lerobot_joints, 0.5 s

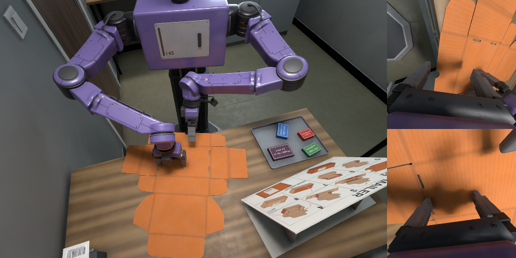R joints 86 28 75 94 -69 -87 98, 490 -78 855, 0 0 -100, 10 100 0, 94. L joints 82 26 74 128 -100 -102 44, 367 14 882, 41 -4 -91, 91 -8 41, 94. Torso joints 772. Base. Camera 839 37 1579, -57 -2 -82, 3 100 -5
{"right_j1.pos": 86.2, "right_j2.pos": 28.3, "right_j3.pos": 74.6, "right_j4.pos": 93.7, "right_j5.pos": -69.4, "right_j6.pos": -87.0, "right_j7.pos": 97.6, "right_grip.pos": 100, "left_j1.pos": 81.7, "left_j2.pos": 25.7, "left_j3.pos": 74.5, "left_j4.pos": 127.6, "left_j5.pos": -100.3, "left_j6.pos": -101.7, "left_j7.pos": 44.3, "left_grip.pos": 100, "t1.pos": 771.7, "forward.pos": 0.0, "left.pos": 0.0, "turn_left.pos": 0.0}

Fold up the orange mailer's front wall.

{"right_j1.pos": 85.0, "right_j2.pos": 28.0, "right_j3.pos": 74.3, "right_j4.pos": 92.7, "right_j5.pos": -70.6, "right_j6.pos": -85.8, "right_j7.pos": 96.8, "right_grip.pos": 100, "left_j1.pos": 80.0, "left_j2.pos": 25.1, "left_j3.pos": 71.9, "left_j4.pos": 126.5, "left_j5.pos": -106.5, "left_j6.pos": -100.6, "left_j7.pos": 45.3, "left_grip.pos": 100, "t1.pos": 770.8, "forward.pos": 0.0, "left.pos": 0.0, "turn_left.pos": 0.0}
